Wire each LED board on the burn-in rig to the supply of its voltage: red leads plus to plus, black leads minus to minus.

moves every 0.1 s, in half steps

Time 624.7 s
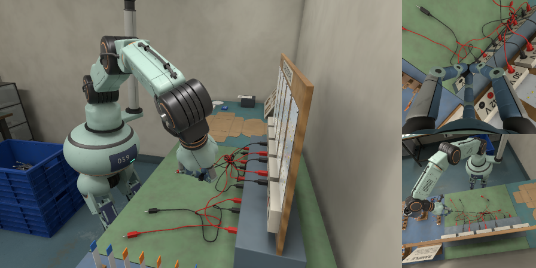C523 R498586375512587547598482510007t500488645i508505645m488507646e441515415

R498496495t498522487
R496496492t498521487i475483476
R495498490t498521487
R495498490t498522487
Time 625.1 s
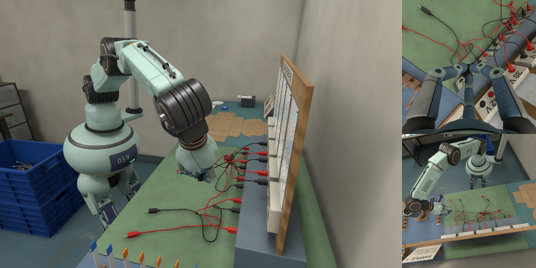C523 R497585374512587547598482509007t500488645i508505645m488507646e441516415

R496496492t498522486
R496496492t498522486i476483476m529479475
R496496492t498521487
R497496490t498521487
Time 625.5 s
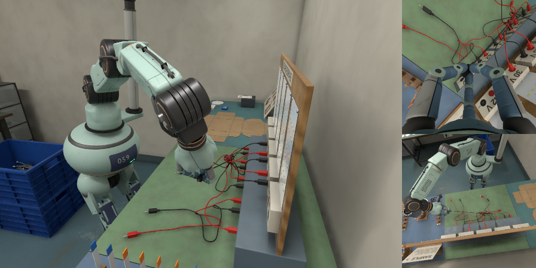C523 R497585373512587547598482510007t500488645i508505645m488507646e441517414

R497496490t498522487
R495498490t498522487i476483477
R495496490t498521487
R495496490t498521487
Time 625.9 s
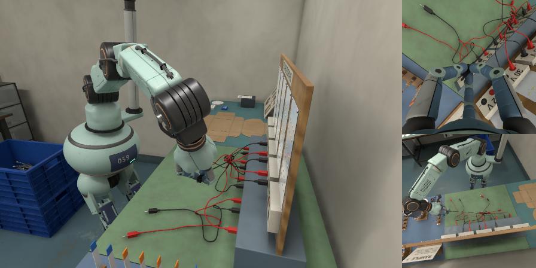C523 R497585371512587548598482509007t500488645i508505645m488507646e441519413

R495494490t498521487
R493494489t498522487
R495496490t497522487i477483478
R497498490t497521487
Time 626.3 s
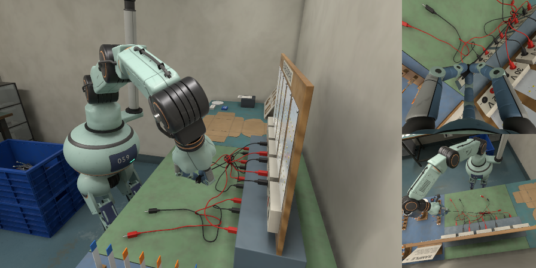C523 R496584370512587547598482509007t500488645i508505645m488507646e441520412

R495498490t497521487m529478475
R495496490t497521487
R495494490t497521487
R495496490t497521487m528479475
